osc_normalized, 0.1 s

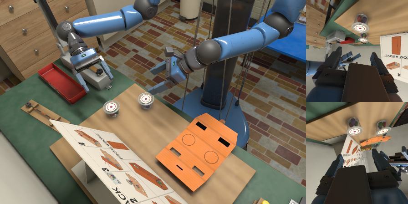R 520 -366 978, 41 71 -57, -86 50 0, 90. L 443 -176 979, 28 -77 -58, 94 34 0, 90. Camera 955 87 1573, -55 -30 -78, -40 92 -7

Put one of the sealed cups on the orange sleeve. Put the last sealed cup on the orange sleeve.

[0.001, 0.000, -0.060, 0.000, 0.000, 0.000, -0.91, 0.001, -0.001, -0.052, 0.000, 0.000, 0.000, -0.91]
